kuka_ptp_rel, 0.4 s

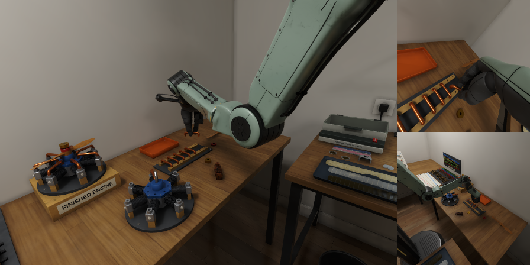R joints 14 21 85 -29 -83 51, 651 -232 135, 0 -1 -100, 39 -92 1, 3, tips 19 42 148, 32 63 150, 8 65 150, -13 51 68. Torso joints 734. Base. Camera 52 380 475, 62 -68 -38, -75 -66 -5

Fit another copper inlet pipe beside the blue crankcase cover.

PTP_REL {A1 1.42, A2 -10.73, A3 16.87, A4 16.90, A5 4.86, A6 -31.24}
GRIP(0.0)
